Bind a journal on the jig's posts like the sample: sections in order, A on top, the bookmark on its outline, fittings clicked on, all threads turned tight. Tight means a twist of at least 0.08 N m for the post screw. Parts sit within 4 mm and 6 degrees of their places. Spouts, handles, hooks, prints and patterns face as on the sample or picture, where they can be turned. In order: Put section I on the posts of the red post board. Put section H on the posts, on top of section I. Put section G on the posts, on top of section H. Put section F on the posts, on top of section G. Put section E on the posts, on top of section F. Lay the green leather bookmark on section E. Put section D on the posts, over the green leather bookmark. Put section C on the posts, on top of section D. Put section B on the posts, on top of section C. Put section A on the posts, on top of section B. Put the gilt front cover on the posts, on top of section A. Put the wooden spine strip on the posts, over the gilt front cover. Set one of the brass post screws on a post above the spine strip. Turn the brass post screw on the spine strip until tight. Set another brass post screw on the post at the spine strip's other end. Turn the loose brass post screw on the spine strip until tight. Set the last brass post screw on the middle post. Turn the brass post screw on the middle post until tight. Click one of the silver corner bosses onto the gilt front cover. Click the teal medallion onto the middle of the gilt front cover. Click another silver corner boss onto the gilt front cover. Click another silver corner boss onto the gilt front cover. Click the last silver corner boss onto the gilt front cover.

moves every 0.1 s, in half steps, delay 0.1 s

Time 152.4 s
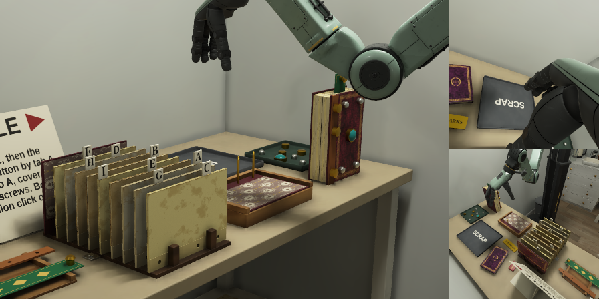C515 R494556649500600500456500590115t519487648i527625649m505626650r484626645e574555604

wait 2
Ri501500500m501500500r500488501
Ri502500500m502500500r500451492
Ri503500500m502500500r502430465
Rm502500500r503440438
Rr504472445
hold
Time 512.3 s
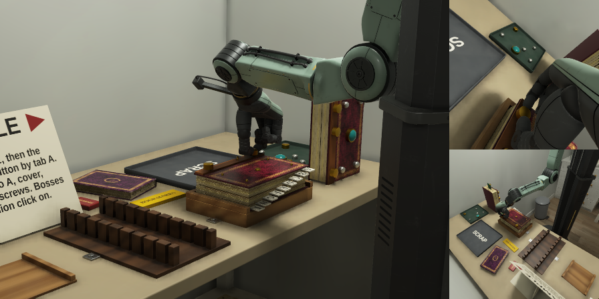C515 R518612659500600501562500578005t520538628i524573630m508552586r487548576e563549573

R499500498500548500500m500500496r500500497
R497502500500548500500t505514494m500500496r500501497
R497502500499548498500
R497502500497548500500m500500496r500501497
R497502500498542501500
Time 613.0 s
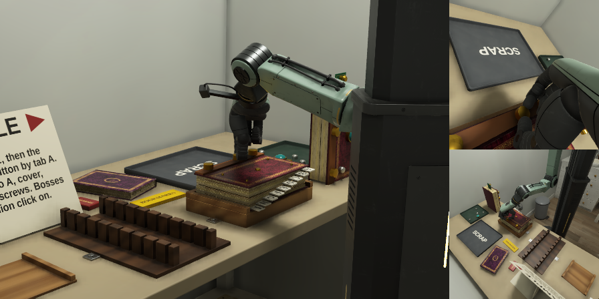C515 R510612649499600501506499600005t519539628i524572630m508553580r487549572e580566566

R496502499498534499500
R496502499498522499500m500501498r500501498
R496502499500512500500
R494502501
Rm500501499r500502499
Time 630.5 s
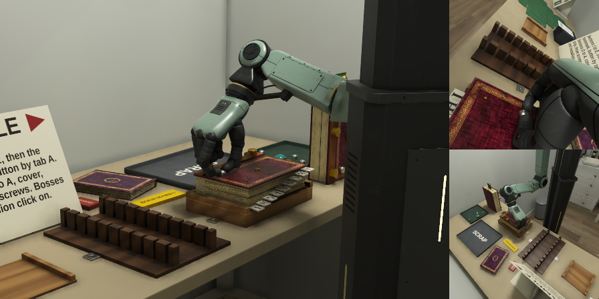C515 R499613623500600500425500434001t521541627i525569630m508554576r487552568e578566586

R500500500t502505500i500495499m500500503r500498502
R500498500t502504499m500499505r500498504
hold
R500500500m500499504r500499504
hold
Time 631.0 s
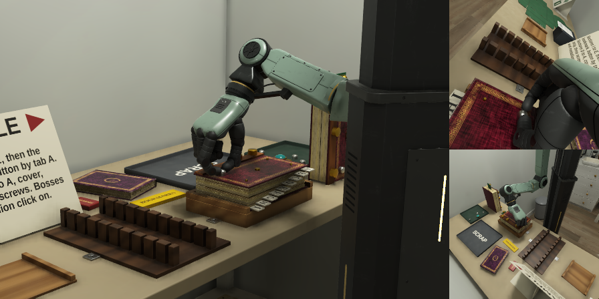C515 R499613623500600500425500434001t521541628i524568631m508553581r487550572e578566586

Rm500500502
hold
R500496500m500500501r500500501
R500494500
hold
hold
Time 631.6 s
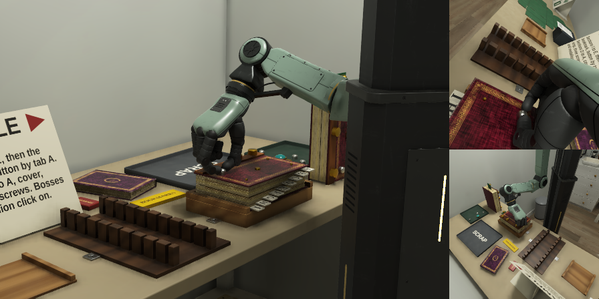C515 R499612623500600500425500434001t521541629i524568631m508552583r487549575e578566586

R500500500t501504498i500497498
R500502500t500501499i500499499
Rt500499500i500501500
R500496500
R501478502t500499500i500502500
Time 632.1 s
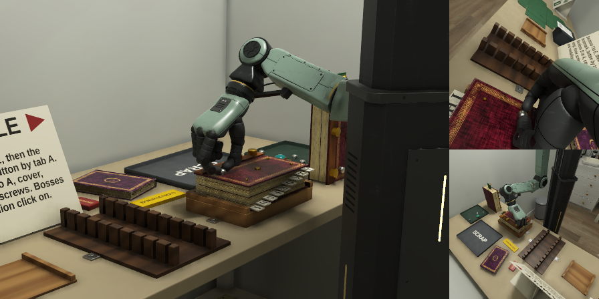C515 R499612623500600500425500434001t521540629i524569631m508552583r487549575e578566586

R502462506500504500500t500498500
R508458525500520500500t500496499i500503500
R513468544500538497500t501494500i499508500m500500503r500499502
R518476555500550497500t501496500i499507500m500500504r500499504
R519482560500554497500t501499500m500500504
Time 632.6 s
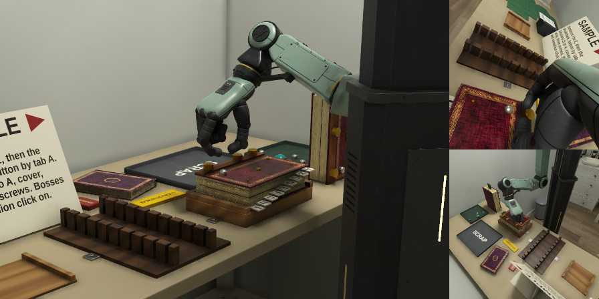C515 R501604630501600500413501451010t521535629i524575631m508552585r487549576e578566586

R520484561503554497500m500500503r500500503
R520484564503554497500
R522486566502554499500
R523490567502554499500
R526492567503554497500m500500501
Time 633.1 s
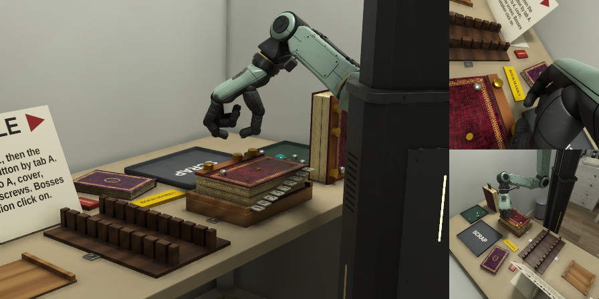C515 R508599649502600499400502506011t522535628i523578631m508552589r487548580e579566582

R526492567503554497500
R525494570502556499500
R525496570502556499500
R527496572502554499500
R527496572502554499500
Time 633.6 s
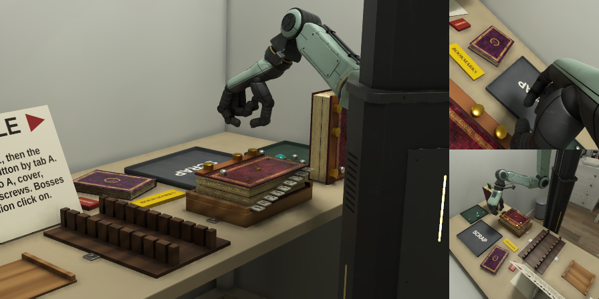C515 R514597666502600498414503551011t522535628i523578631m508552590r487548580e578566583

R527496572502554499500
R527498572503554497500
R527496572503554497500
R525496570503556500500
R525496570503556500500
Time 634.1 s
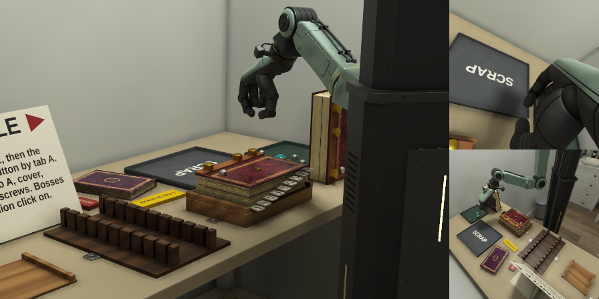C515 R522596686501600497451503587011t522535628i523578631m508552590r487548580e575566589

R527498572502554499500
R525496573502554499500
R525496573502554499500
R527496572500554497500
R527496572500554497500
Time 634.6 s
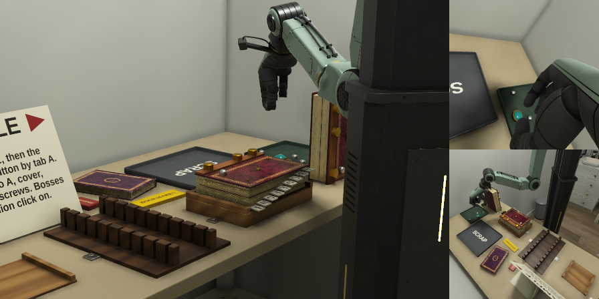C515 R529595705499600497500503600011t522535628i523578631m508552590r487548580e569566601

R525494570503556497500
R525496570503556497500
R525496570500554497500
R524496569500554497500
R523498564502554499500
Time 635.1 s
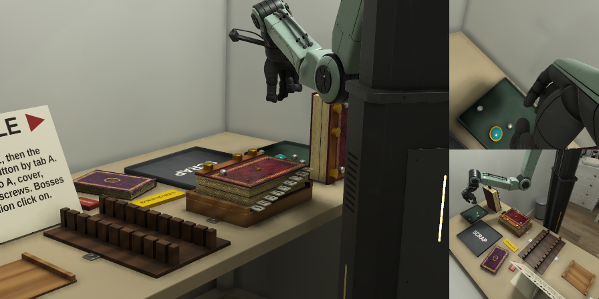C515 R537594727498600498555503583011t522535628i523578631m508552590r487548580e559559625

R522498560502554499500
R519498557500554497500
R518500553500554497500
R517502548503552497500
R516502544503548497500
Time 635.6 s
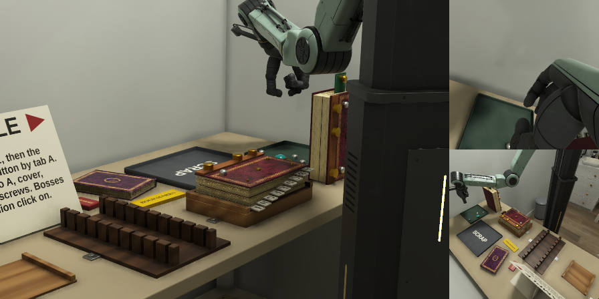C515 R542594741499600499587502549011t522535628i523578631m508552590r487548580e552550642

R512500532500538497500
R508500522500526497500
R503500510502512499500
R501498502
hold
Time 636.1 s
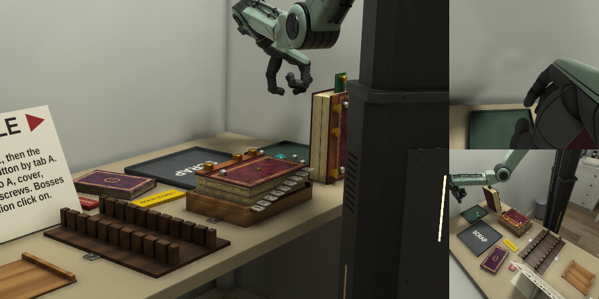C515 R545594747500600500597500525011t522535628i523578631m508552590r487548580e548538655

hold
hold
B492500500
B478500500
B464500500
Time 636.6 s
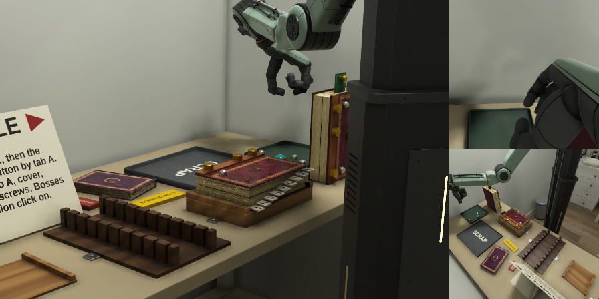C515 R545595746500600500597500526011t522535628i523578631m508552590r487548580e548539654

B457500500
B456500500
B462500500
B474500500
hold
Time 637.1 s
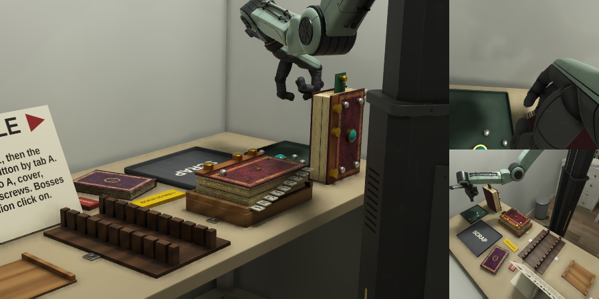C515 R550594722500600501597500526011t522535628i523578631m508552590r487548580e553539630

hold
hold
hold
hold
hold
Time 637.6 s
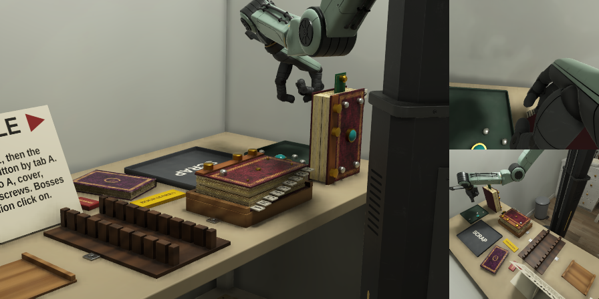C515 R549595723500600500597500526011t522535628i523578631m508552590r487548580e553539631

hold
hold
hold
R500508500e500508500
R500520497e500522500
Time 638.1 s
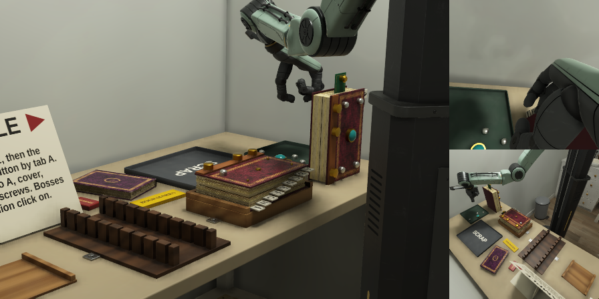C515 R549595723500600500597500526011t522535628i523578631m508552590r487548580e553539631

R502536499e500536500
R498548501e500542500
R498554501e500542500
R500546500e500540500
R502538499e500540500
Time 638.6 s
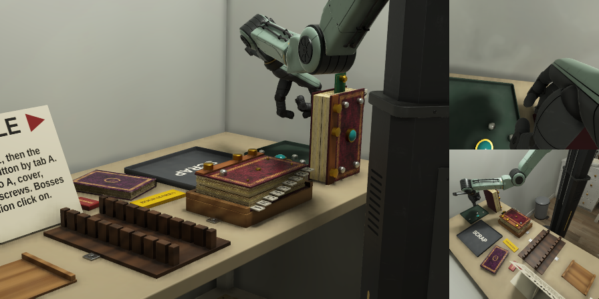C515 R549607723500600500597500526011t522535628i523578631m508552590r487548580e553548631

R500536500e500540500
R500538500e500540500
R500540500e500540500
R500540500e500540500
R500532500e500540500
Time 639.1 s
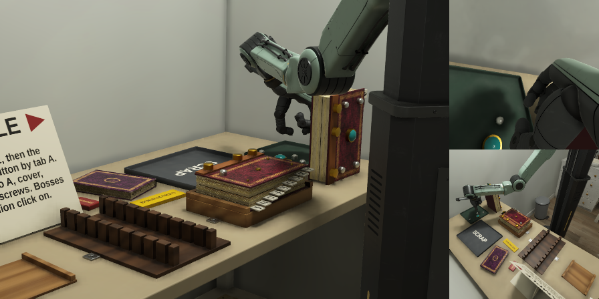C515 R549618723500600500597500526011t522535628i523578631m508552590r487548580e553561630

R500516500e500532500
hold
hold
hold
hold
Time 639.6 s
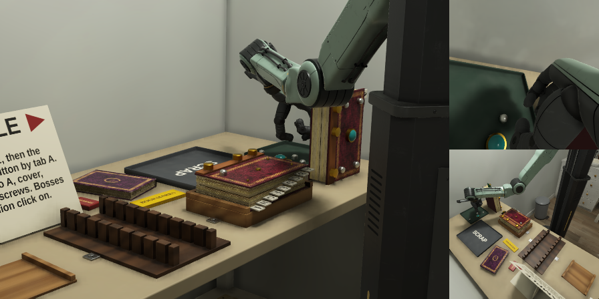C515 R549620723500600500597500526011t522535628i523578631m508552590r487548580e553565630

hold
R494512492t500496500i499504500
R487524482500498497500t500493500i499507500
R482530476t500492502i499508500
R481530477500498497500t500495501
R487528485
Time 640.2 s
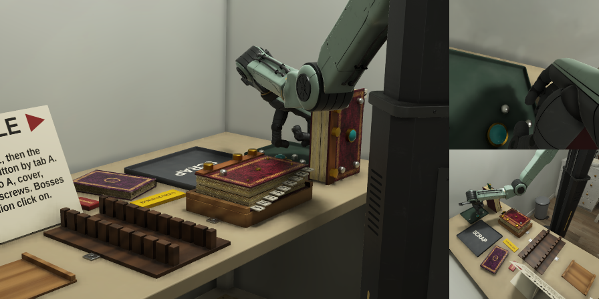C515 R546625719502600500596498527022t522528629i522585631m508552590r487548580e551567627

R496526493t500499499
R499520498
R500516500
R501510510
R501508517
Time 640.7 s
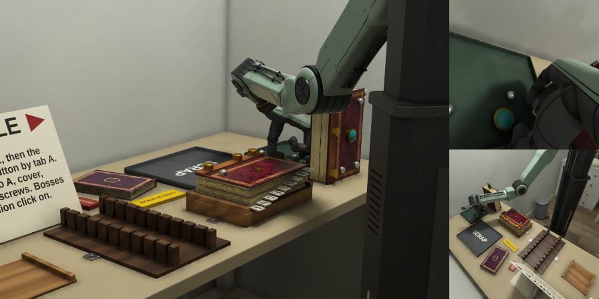C515 R545631717503600500596497527024t522526629i522586631m508552590r487548580e551567627

R502504521
R502502524t501500500
R504502526
R504500526
R502500524
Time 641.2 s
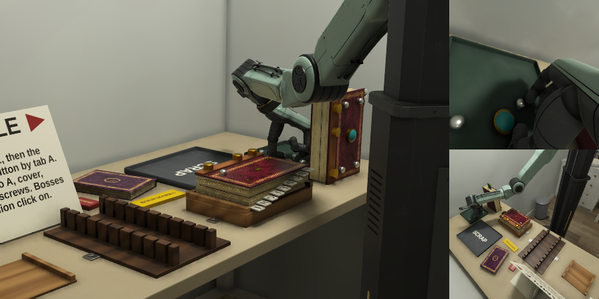C515 R546632723502600500596498527024t522526629i522586631m508552590r487548580e550562633

R500496521
R501482510500498500500
R498470501501494502500
R492470499501488502500
R486478502500480500500
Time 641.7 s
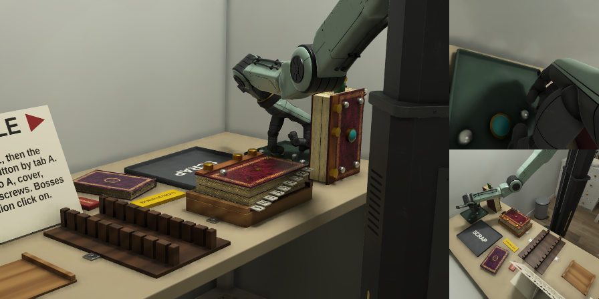C515 R546628727502600501595498530024t522526629i522586631m508552590r487548580e550560634

R484482503498476501500
R485484504500478503500
R488486505500482503500
R491488502498486501500
R494492502
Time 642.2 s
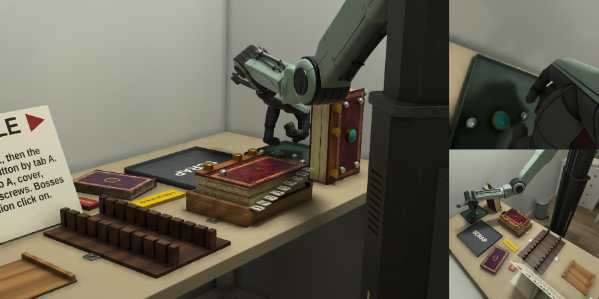C515 R542623728500600500588500548024t522526629i522586631m508552590r487548580e551564631

R497500500500498500500
R500500500
hold
hold
hold
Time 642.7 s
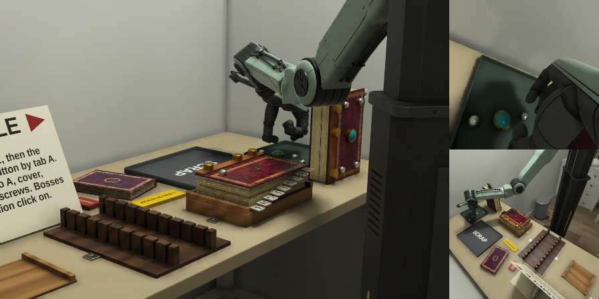C515 R542622728500600500587500550024t522526629i522586631m508552590r487548580e551564630

R490516506500506500500
R480530514500512500500
R480536514500512500500
R487536509501510502500
R494530502
